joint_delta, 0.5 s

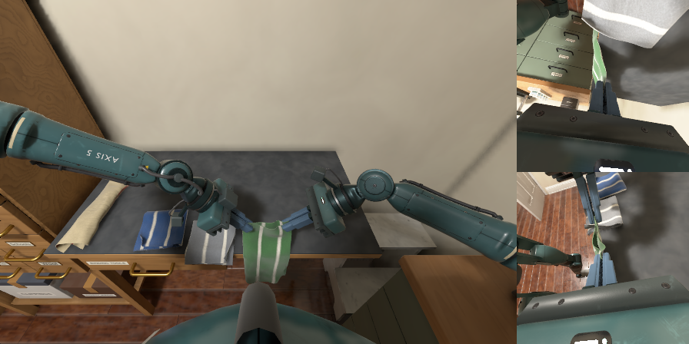R joints 46 51 -61 110 99 -55 -49, 402 -71 948, -2 77 -64, 100 2 -1, 3. L joints 108 33 -135 112 -49 18 -51, 399 28 950, 0 -64 -77, 100 0 0, 3. Torso joints 445. Base. Head 0 42. Camera 113 0 1380, 74 0 -67, 0 -100 0

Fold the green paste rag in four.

R504438500375517479422502 L408492562381520560427501
